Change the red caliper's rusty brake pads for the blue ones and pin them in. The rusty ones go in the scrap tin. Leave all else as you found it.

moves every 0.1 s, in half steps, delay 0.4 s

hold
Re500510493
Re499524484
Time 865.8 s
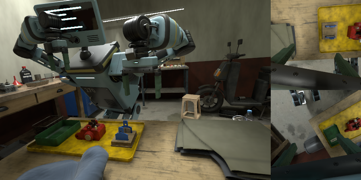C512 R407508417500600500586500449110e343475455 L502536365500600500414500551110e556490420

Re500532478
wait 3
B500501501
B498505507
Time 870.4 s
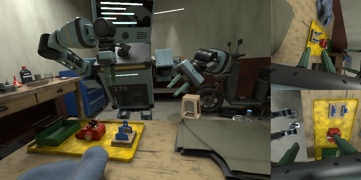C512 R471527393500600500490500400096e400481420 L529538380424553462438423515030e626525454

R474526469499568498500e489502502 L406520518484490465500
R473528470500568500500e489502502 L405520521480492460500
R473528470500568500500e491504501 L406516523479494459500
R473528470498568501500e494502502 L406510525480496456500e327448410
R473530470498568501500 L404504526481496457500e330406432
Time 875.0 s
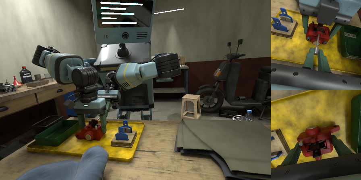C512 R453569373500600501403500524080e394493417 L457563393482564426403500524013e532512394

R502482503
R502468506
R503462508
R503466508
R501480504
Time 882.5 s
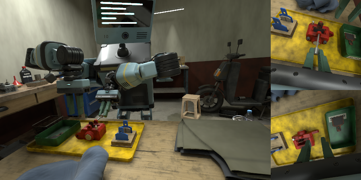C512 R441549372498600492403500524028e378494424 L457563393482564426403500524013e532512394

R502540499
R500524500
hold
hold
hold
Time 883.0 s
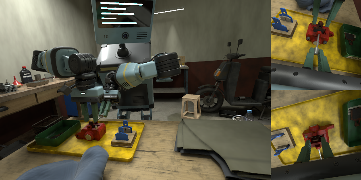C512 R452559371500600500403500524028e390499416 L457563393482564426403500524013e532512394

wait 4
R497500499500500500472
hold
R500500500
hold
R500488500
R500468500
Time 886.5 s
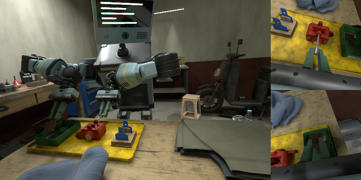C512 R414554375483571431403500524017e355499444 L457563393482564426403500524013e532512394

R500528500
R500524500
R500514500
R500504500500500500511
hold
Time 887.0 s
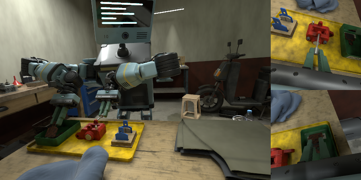C512 R414561375483571431403500524017e355502443 L457563393482564426403500524013e532512394

hold
hold
R500498500
R503480501
R504462499504500499500e502474506
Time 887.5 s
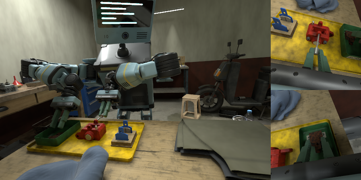C512 R414563375483571431403500524028e355504442 L457563393482564426403500524013e532512394

R515456497515500497500e513460498
R525460495527500494500
R533472495533500492500
R535482495533500492500
R534488496533500492500
R534490496533500492500
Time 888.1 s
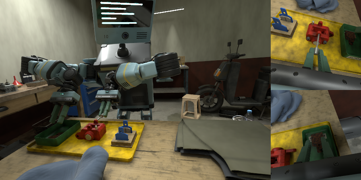C512 R415557375484574435403500524028e356499442 L457563393482564426403500524013e532512394

R538490496533500492500
R543488495533500492500
R549488493533500492500e551492461
R556490491533500492500e560494457
R575494485529500492500e575496451
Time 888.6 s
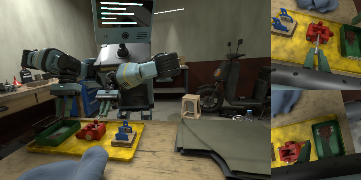C512 R424551374490592462403500524028e364494435 L457563393482564426403500524013e532512394

R590498480523500494500e586504449
R597504475515500497500
R596508471508500497500
R596512466502500499500
R593514466
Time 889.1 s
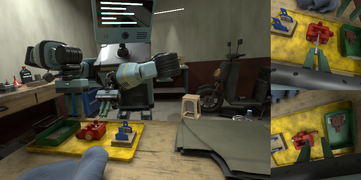C512 R440549372498600491403500523028e380492423 L457563393482564426403500524013e532512394

R593516466496500501500
R587516465
R569512473496500501500
R546508483
R522504490
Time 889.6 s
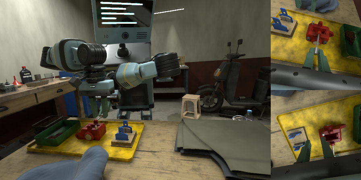C512 R466551363500600500403500523028e407496412 L457563393482564426403500524013e532512394

hold
hold
hold
R499514498502500499500
R498526497
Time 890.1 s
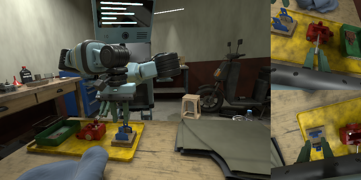C512 R483554357499600497403500523028e426500410 L457563393482564426403500524013e532512394

R498532497503500501500
R499530498
R500518500
hold
hold
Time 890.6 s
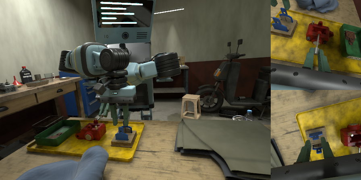C512 R482556357500600498403500523028e426502410 L457563393482564426403500524013e532512394

R500500500500500500472
hold
hold
hold
R500496500
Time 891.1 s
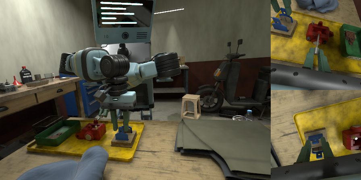C512 R482560357499600499403500523028e426504409 L457563393482564426403500524013e532512394

R500478500
R500458500
R497440502
R487432506
R462442519
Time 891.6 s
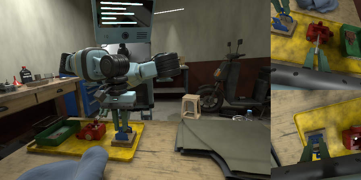C512 R482560357499600499403500523017e426504409 L457563393482564426403500524013e532512394

R435464532e419464512
R416484540502500499500e398472517
R409496545
R413502542
R422508539503500501500
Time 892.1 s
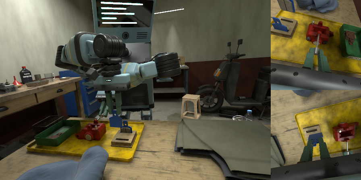C512 R474544361499600498403500523017e416494412 L457563393482564426403500524013e532512394

R448518526
R476526511
R493520505
R498508501
hold
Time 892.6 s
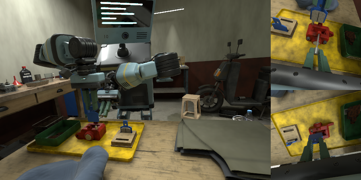C512 R454545371500600499403500523017e394492417 L457563393482564426403500524013e532512394

hold
R502504499502500499500
R502512499504500499500
R500520500
R500526500
R499532498
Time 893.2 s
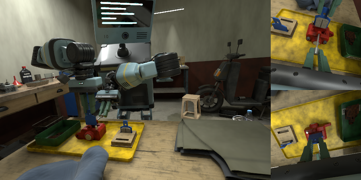C512 R452548371500600500403500523017e391494418 L457563393482564426403500524013e532512394

R499534498
R500534500
R500528500
R500516500
R500504500
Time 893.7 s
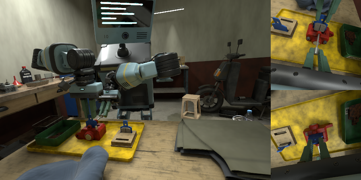C512 R452554371500600502403500523018e391497416 L457563393482564426403500524013e532512394

hold
hold
R500502500500500500511
hold
hold
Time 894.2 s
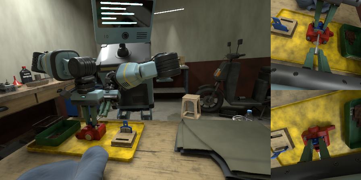C512 R452560371500600501403500523017e391500416 L457563393482564426403500524013e532512394

hold
R500488500
R500470500
R515458497
R538458496e535474495
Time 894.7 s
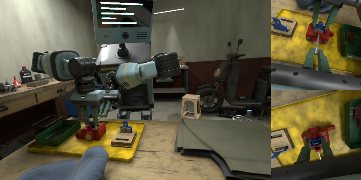C512 R452560371500600501403500523028e390500416 L457563393482564426403500524013e532512394

R564474495e557480488
R585494490502500499500
R597510490
R597512490
R584510491500500500500
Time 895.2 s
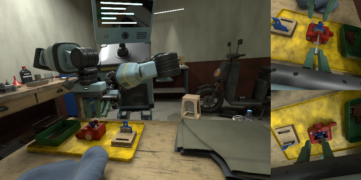C512 R458551370500600501403500523028e394496415 L457563393482564425403500524013e532512394

R562508494
R537504497
hold
R502500499
hold
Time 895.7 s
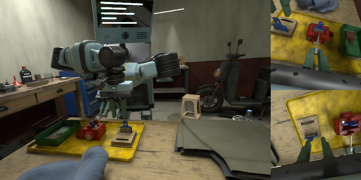C512 R482553368500600503403500523028e417498411 L457563393482564426403500524013e532512394

hold
R498514501502500499500
R498528501
R498534501
R501530502
R501518502
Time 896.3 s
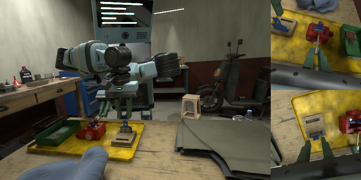C512 R485554368501600503403500523028e422498410 L457563393482564426403500524013e532512394

R500506500
hold
R500500500500500500472
hold
hold
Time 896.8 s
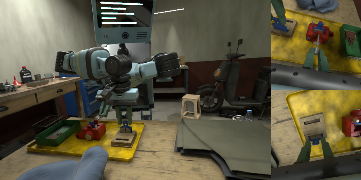C512 R485561368501600504403500523028e421502409 L457563393482564426403500524013e532512394

hold
R500496500
R500480500
R500458500
R496440501
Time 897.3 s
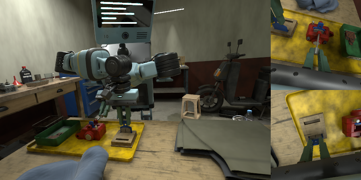C512 R485561368501600504403500523018e421502409 L457563393482564426403500524013e532512394

R487430502
R461444507
R432462515498500501500
R410480518e410478518
R403496518498500501500e406484523
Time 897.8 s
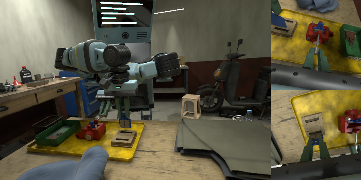C512 R484549368501600503403500523017e420496411 L457563393482564426403500524013e532512394

R406502518498500501500
R416506519498500501500
R443518512498500501500
R475528505
R493520500
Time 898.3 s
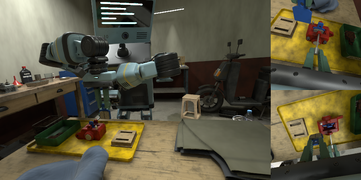C512 R463544372501600501403500523017e403492414 L457564393482564426403500524013e532512394

hold
hold
hold
R500504500
R502512499502500499500
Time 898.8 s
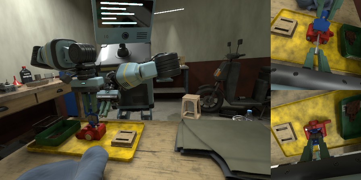C512 R453548374500600500403500523017e390493418 L457563393482564426403500524013e532512394

R502520499
R500526500
R501532502
R500536500
R500532500
R500526500
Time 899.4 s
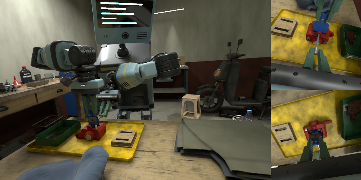C512 R453551374500600501403500523017e390495417 L457563393482564426403500524013e532512394

R498516501
hold
R500500500
hold
hold
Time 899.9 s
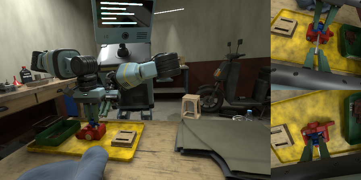C512 R453560374500600501403500523017e389499416 L457563393482564426403500524013e532512394

hold
R500500500500500500540
R500500500500500500540
R500500500500500500540
R500500500500500500540
R500500500500500500540
hold
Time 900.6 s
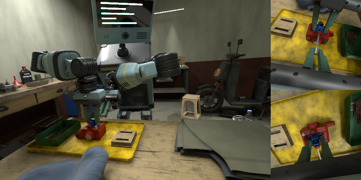C512 R453560374500600501403500523033e389499416 L457563393482564426403500524013e532512394

hold
hold
R501508497
R499526491498500501500
R498538489
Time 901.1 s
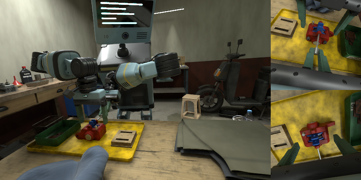C512 R453560374500600501403500523094e389499416 L457563393482564426403500524013e532512394

R498540494
R499528498
R500512500
hold
hold
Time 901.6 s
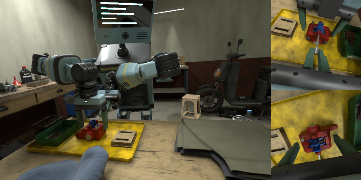C512 R453566373500600500403500523094e390502415 L457563393482564426403500524013e532512394

R500500500500500500460
R500500500500500500460
R500500500500500500460
R500500500500500500460
R500500500500500500490
R500500500500500500490
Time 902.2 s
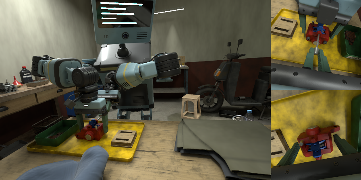C512 R453569373500600500403500523088e390504415 L457563393482564426403500524013e532512394

R500500500500500500490 L498500494
L497500485
L494500477
L495500475
L494500473
R501500502 L494500470e509494499
L493500468
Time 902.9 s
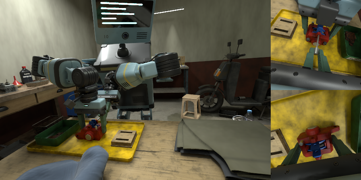C512 R453569373500600500403500523080e390504415 L457563391482564425403500524013e532512394

R503500505500500500500 L492500464
R505500511 L492500460
L493500454
L492500452
L493500458
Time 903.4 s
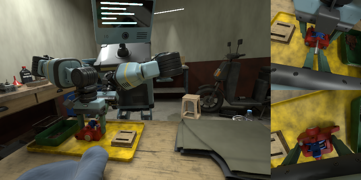C512 R452569371500600499403500524080e390504415 L455564386482565426403500525013e534512394

L495500465
hold
hold
L498502472
L496502469e504496499
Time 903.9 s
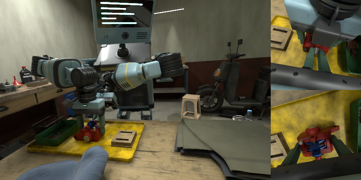C512 R452569371500600497403500524080e389503415 L453563379482565427403500525013e535512393

L496502466
hold
hold
L500502478
L501502487
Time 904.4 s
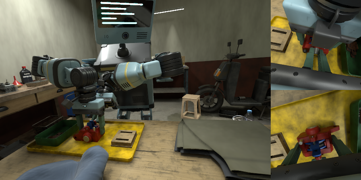C512 R451569370500600497403500525080e389504415 L453563378481566427403500525013e535512394

L505502497497498502500
L505500504
L506500508
L504500509
L503500508
hold
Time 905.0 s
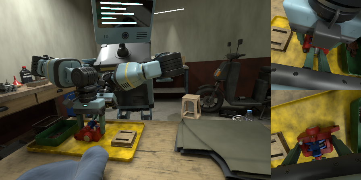C512 R452569371500600497403500524080e389503415 L454563379481565427403500525013e535512393

L499500503
R498500501503500501516 L500500500500500500517
hold
hold
hold
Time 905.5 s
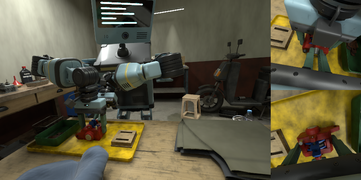C512 R453569372500600499403500524080e389503415 L454564381481565426403500524013e535513393

R500496500 L499498503
R500480500 L503490512
R502460499 L507478524500500500540e495484503
R502434499e502462511 L509468535e495474506
R500414500 L510462546
